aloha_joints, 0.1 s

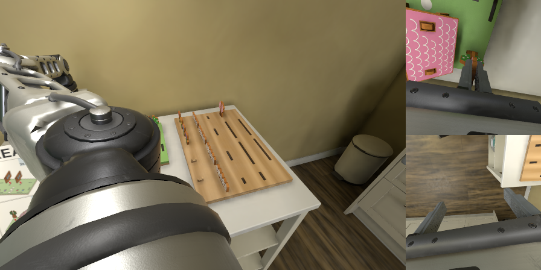R joints 115 5 -89 81 114 -97 77, 401 46 348, 0 0 -100, 0 100 0, 110. L joints 81 122 -110 42 114 -74 -3, -82 770 132, 0 2 -100, -99 16 0, 7. Torso joints 405. Base. Head 64 39. Camera 77 77 519, 34 70 -63, 90 -44 0
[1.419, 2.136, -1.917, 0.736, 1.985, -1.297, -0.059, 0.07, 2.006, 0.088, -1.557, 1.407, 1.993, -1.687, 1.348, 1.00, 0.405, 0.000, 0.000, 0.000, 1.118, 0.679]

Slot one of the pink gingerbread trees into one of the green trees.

[1.436, 2.134, -1.934, 0.732, 1.983, -1.290, -0.062, 0.00, 2.006, 0.088, -1.557, 1.408, 1.992, -1.687, 1.349, 1.00, 0.405, 0.000, 0.000, 0.000, 1.118, 0.679]
